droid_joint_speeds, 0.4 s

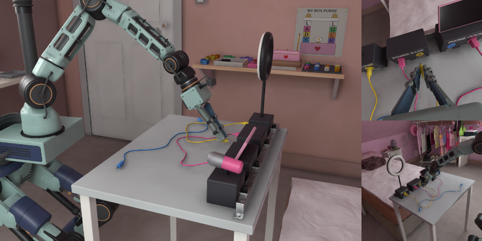R joints -47 35 -47 105 39 20 -12, 656 69 51, 56 -8 -82, -15 -99 0, 12. Torso joints 124. Base. Camera 799 -1041 488, -23 92 -33, 97 24 0

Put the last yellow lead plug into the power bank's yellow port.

[0.04, 0.00, 0.03, -0.02, 0.00, 0.01, -0.04, 1.00, 0.000, 0.000, 0.000, 0.000]
